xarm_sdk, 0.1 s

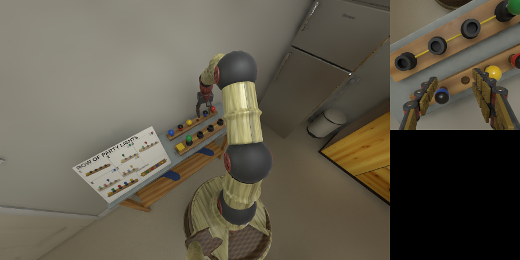R 608 -192 166, 0 1 -100, 24 97 1, 64. Camera 43 158 923, 50 -25 -83, -44 -90 0
arm.set_servo_cartesian([607.9, -191.9, 165.7, 179.7, 0.1, 166.2])
arm.set_gripper_position(415)

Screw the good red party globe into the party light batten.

arm.set_servo_cartesian([630.8, -227.7, 165.8, 179.8, 0.4, 192.2])
